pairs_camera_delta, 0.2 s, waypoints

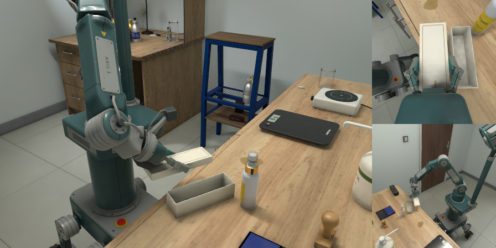R -15 89 751, 69 39 61, 47 39 -79, 51. Camera 1355, -1 -89 -45

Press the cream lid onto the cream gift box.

position x=+18 y=+14 z=-13 rotation rx=-1.5 ry=+0.8 rz=-1.5 grip=-4
